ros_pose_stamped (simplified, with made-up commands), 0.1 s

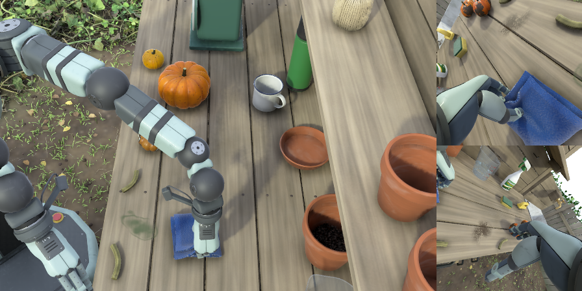R 581 2 1072, 0 0 -100, 100 0 0, 81, tips 13 -10 103, 18 89 104, 3 90 105, -11 90 102. L 646 275 919, -28 24 -93, -72 59 37, 17, tips 13 -19 104, 13 -60 105, 5 -36 62, -9 -34 56. Camera 1013 -95 1909, -43 47 -77, 71 71 5
right_pose: {position: {x: 0.5807, y: 0.0018, z: 1.0722}, orientation: {x: -0.707, y: -0.707, z: 0.001, w: 0.000}}
right_gripper: {position: 0.0806}
right_thumb: {thumb_x: 0.0125, thumb_y: -0.0103, thumb_z: 0.1033}
right_index: {index_x: 0.0178, index_y: 0.0890, index_z: 0.1043}
right_middle: {middle_x: 0.0033, middle_y: 0.0896, middle_z: 0.1053}
right_ring: {ring_x: -0.0106, ring_y: 0.0899, ring_z: 0.1022}
left_pose: {position: {x: 0.6461, y: 0.2754, z: 0.9193}, orientation: {x: 0.419, y: -0.888, z: -0.172, w: 0.079}}
left_gripper: {position: 0.0171}
left_thumb: {thumb_x: 0.0128, thumb_y: -0.0185, thumb_z: 0.1044}
left_index: {index_x: 0.0126, index_y: -0.0599, index_z: 0.1053}
left_middle: {middle_x: 0.0053, middle_y: -0.0365, middle_z: 0.0625}
left_ring: {ring_x: -0.0086, ring_y: -0.0337, ring_z: 0.0556}

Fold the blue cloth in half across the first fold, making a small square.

right_pose: {position: {x: 0.5805, y: 0.0022, z: 1.0723}, orientation: {x: -0.707, y: -0.707, z: 0.001, w: 0.000}}
left_pose: {position: {x: 0.6542, y: 0.2665, z: 0.9186}, orientation: {x: 0.424, y: -0.897, z: -0.114, w: 0.051}}
left_gripper: {position: 0.0172}
left_thumb: {thumb_x: 0.0129, thumb_y: -0.0179, thumb_z: 0.1043}
left_index: {index_x: 0.0127, index_y: -0.0593, index_z: 0.1053}
left_middle: {middle_x: 0.0052, middle_y: -0.0366, middle_z: 0.0619}
left_ring: {ring_x: -0.0086, ring_y: -0.0337, ring_z: 0.0558}
